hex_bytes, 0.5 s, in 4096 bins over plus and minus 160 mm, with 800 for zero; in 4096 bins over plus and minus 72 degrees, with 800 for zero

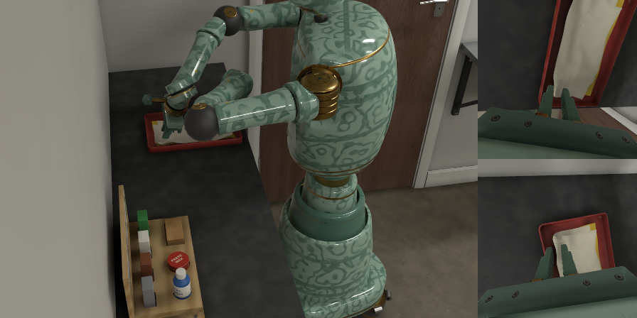R -224 1141 1558, -31 91 28, -17 -34 92, 16. L -41 1143 1591, -18 94 30, -17 -33 93, 16. Base. Camera 2047, 0 63 78, 100 0 0

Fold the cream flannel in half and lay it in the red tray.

8EC8F847199F7FC8088A18818F344E99F804800899800800800
